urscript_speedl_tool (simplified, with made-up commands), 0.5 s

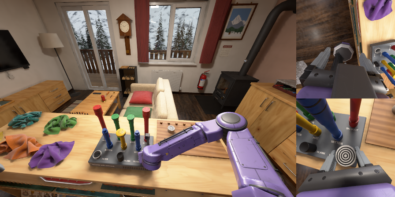R -18 597 317, -16 85 51, 95 0 31, 58. L -534 381 110, 0 100 0, 48 0 88, 94. Base. Camera 711, 0 54 84, 100 0 0

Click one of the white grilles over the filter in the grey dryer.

right: speedl(in_tool([-0.010, 0.001, 0.017, 0.00, 0.00, 0.00]), a=5)
right: rq_move(125)
left: speedl(in_tool([0.000, 0.000, 0.000, 0.00, 0.00, 0.00]), a=5)
left: rq_move(0)
set_base([0.000, 0.000, 0.000])
